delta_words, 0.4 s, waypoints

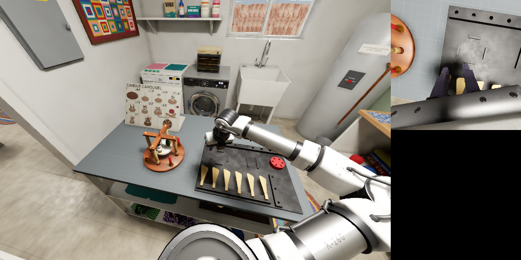R 93 480 416, -6 95 29, 98 1 18, 27. Base. Camera 1441, 0 66 75, 100 0 0

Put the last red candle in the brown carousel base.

R right 165 down 3 away 28 cw 18
